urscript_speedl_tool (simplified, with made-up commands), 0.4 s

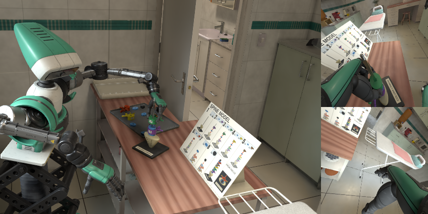R -140 731 889, 0 100 0, 100 0 2, 96, tips 15 -12 123, 21 106 124, 4 106 125, -13 107 122, -28 104 102. L 17 769 1541, -25 93 -28, -76 0 65, 29, tips 15 -16 124, 15 -77 125, 7 -45 63, -10 -43 56, -22 -42 51. Base. Camera 958, 3 41 91, 100 -7 0

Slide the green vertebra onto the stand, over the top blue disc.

right: speedl(in_tool([0.000, 0.000, 0.000, 0.00, 0.00, 0.00]), a=5)
right: rq_move(0)
right: set_thumb([0.000, 0.000, 0.000])
right: set_index([0.000, 0.000, 0.000])
right: set_middle([0.000, 0.000, 0.000])
right: set_ring([0.000, 0.000, 0.000])
right: set_little([0.000, 0.000, 0.000])
left: speedl(in_tool([-0.020, -0.001, 0.049, 0.00, 0.00, 0.00]), a=5)
left: rq_move(214)
left: set_thumb([-0.004, 0.041, 0.008])
left: set_index([-0.003, -0.039, 0.007])
left: set_middle([0.000, 0.000, 0.000])
left: set_ring([0.000, 0.000, 0.000])
left: set_little([0.000, 0.000, 0.000])
set_base([0.000, 0.000, 0.000])
